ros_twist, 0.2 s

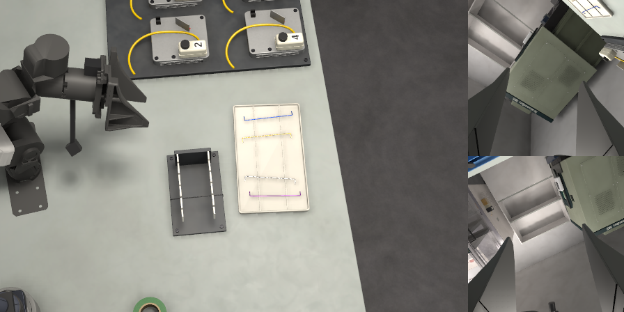R 351 -297 120, 99 8 -15, -5 98 21, 75. L 309 282 163, 95 -22 -24, 9 89 -44, 75. Camera 277 -409 1437, 13 40 -91, 97 -25 2

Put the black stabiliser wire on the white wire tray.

right_twist: {linear: {x: 0.000, y: 0.000, z: 0.000}, angular: {x: 0.00, y: 0.00, z: 0.00}}
right_gripper: {position: 0.075}
left_twist: {linear: {x: 0.034, y: -0.147, z: -0.052}, angular: {x: -0.17, y: 1.11, z: -0.70}}
left_gripper: {position: 0.075}
